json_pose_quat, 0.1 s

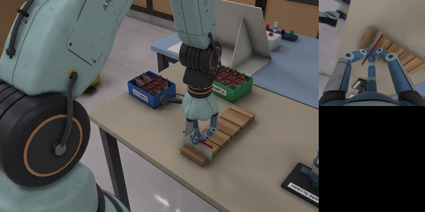R 396 40 68, 0 0 -100, 100 0 0, 2, tips 0 -13 147, 7 3 148, -6 3 147. Camera -101 -343 644, 55 59 -60, 70 -72 -6
{"arm": {"position": [0.396, 0.040, 0.068], "rotation": [0.001, 0.706, 0.708, 0.000], "gripper": 0.002, "thumb": [0.000, -0.013, 0.147], "index": [0.007, 0.003, 0.148], "middle": [-0.006, 0.003, 0.147]}}

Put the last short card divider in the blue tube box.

{"arm": {"gripper": 0.000, "thumb": [0.000, -0.010, 0.145], "index": [0.001, 0.001, 0.144], "middle": [0.000, 0.000, 0.144]}}
